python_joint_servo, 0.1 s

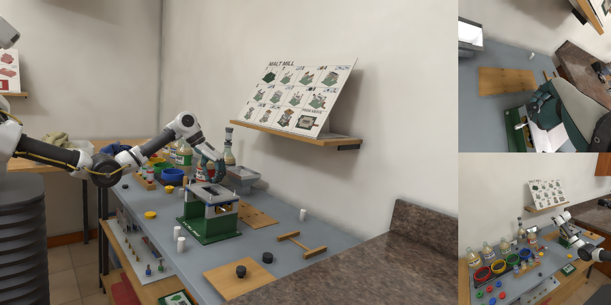R joints 64 -3 64 -26 -93 35, 685 -272 149, 1 0 -100, 75 -66 0, 17, tips 12 32 123, 21 63 125, 3 64 126, -13 58 122, -27 60 110. Torso joints 279. Base. Camera 147 -1114 471, 57 79 -22, 82 -57 8
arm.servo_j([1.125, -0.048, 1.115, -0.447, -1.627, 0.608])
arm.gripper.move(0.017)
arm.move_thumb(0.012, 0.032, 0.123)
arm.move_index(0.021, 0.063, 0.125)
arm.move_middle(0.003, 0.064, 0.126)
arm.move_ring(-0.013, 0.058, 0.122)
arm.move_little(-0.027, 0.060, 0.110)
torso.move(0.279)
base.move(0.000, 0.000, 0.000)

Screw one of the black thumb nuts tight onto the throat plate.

arm.servo_j([1.142, -0.048, 1.077, -0.477, -1.643, 0.658])
arm.gripper.move(0.001)
arm.move_thumb(0.021, 0.069, 0.104)
arm.move_index(0.020, 0.042, 0.116)
arm.move_middle(0.005, 0.049, 0.119)
arm.move_ring(-0.013, 0.058, 0.121)
arm.move_little(-0.027, 0.061, 0.110)
